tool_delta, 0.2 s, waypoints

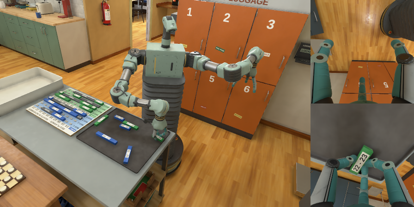R 69 882 918, 0 100 0, 58 0 81, 16, tips 0 -23 147, 7 11 141, -6 11 141. L 681 648 1230, 0 100 0, -100 0 -1, 142, tips 0 82 147, 71 -41 147, -71 -41 147. Base. Camera 904, 3 56 83, 100 -6 0

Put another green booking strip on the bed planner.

R501500497500500500485t500522488i495484494m503484494 L500500500 B500500500
